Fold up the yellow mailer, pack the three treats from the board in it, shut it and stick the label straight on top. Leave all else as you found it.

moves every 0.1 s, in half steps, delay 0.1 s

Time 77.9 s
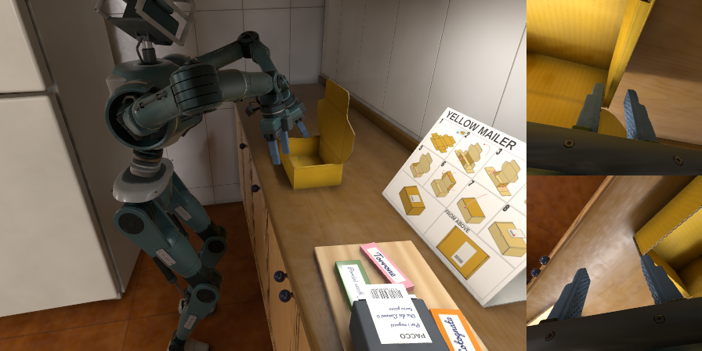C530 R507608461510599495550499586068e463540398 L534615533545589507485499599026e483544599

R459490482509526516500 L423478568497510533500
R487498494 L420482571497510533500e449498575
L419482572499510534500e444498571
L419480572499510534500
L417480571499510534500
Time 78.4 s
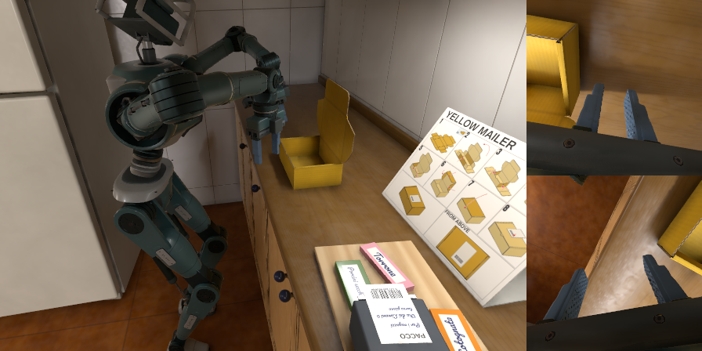C530 R499606458500600500564500577068e460542394 L513608552518598502495499600026e468544620

R501500501500502500500 L426482565499508531500
L454490542501506520500
L484498515
L499500501500500503500
hold
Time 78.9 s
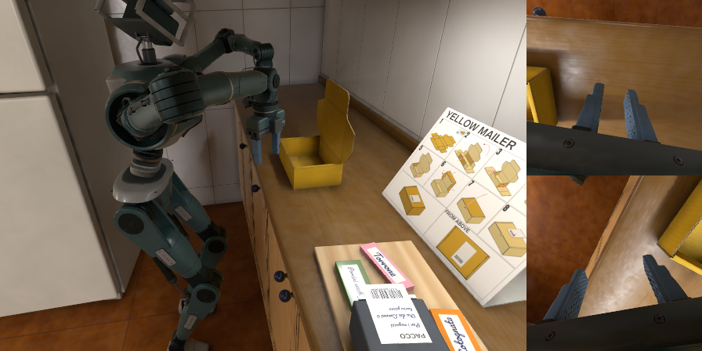C530 R500606458500600500564500576068e460542394 L500605563500600500500500600026e460546627

R500500500
L500502500
hold
L500502500
hold
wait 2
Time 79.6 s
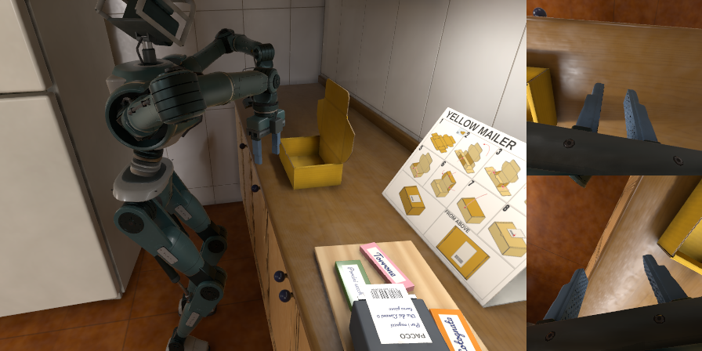C530 R500606458500600500564500576068e460542394 L500605563500600500500500600026e460546627

B500499501
B501495505
B502489511
B503483517
L501500499 B503477521
B504473525
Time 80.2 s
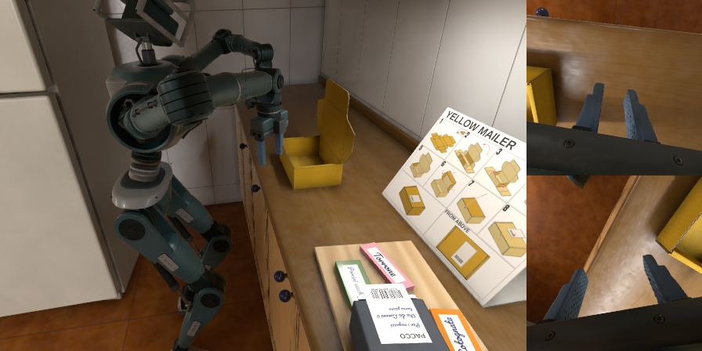C530 R503606456500600500561500579068e467542390 L499605560500600500495500600026e456546622

B505470529
B506468531
B506465533
B507464534
B507465534
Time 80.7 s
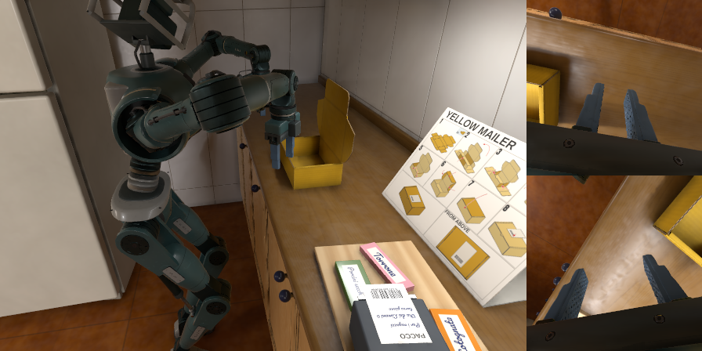C530 R513606449500600500551500586068e484542380 L496605553500600500483500599026e446546610

B506467532
B505469530
B504472527
B504477522
B503482518
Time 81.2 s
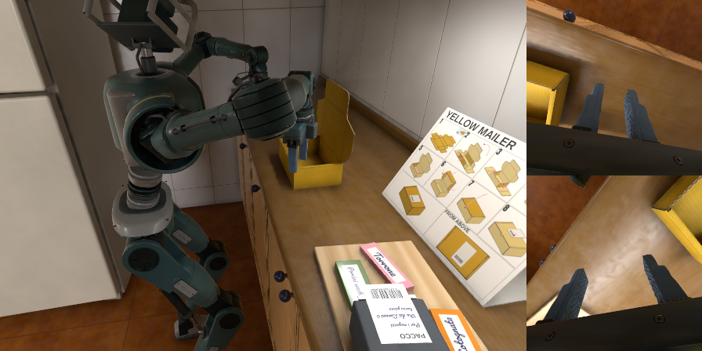C530 R522606445500600500541500591068e501542373 L494605546500600500473500596026e438546597

B502487513
B501492507
hold
hold
hold
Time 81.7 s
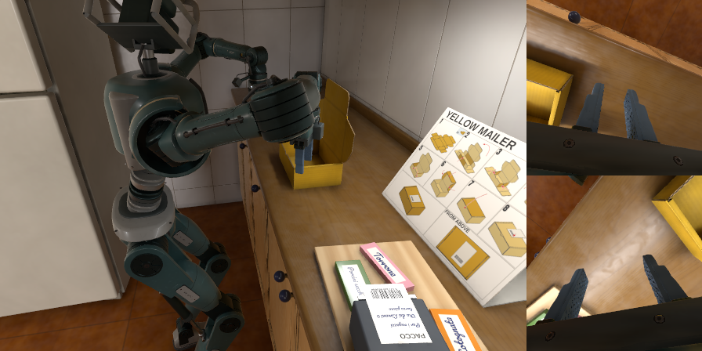C530 R524606444500600500539500592068e505542372 L494605545500600500470500595026e436546594

hold
hold
R526504453499518499500
R552508404494534497500
R560510385494540497500
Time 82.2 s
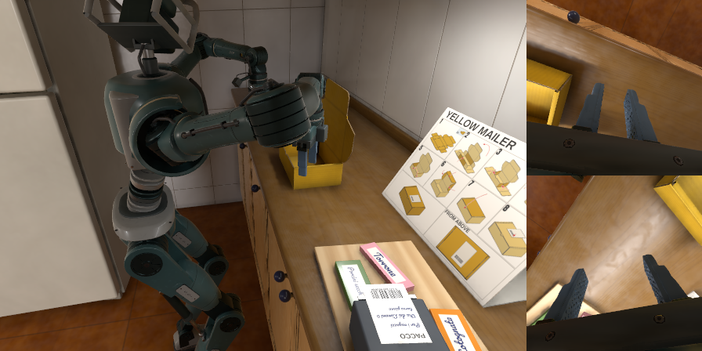C530 R530607435501600498550501586068e502545366 L493605545500600500470500595026e436546594

R560510385493540496500e460532448
R561508388493542496500e462524458
R561508388493540496500e470534465
R560510385493540496500e476538470
R560510385493542496500
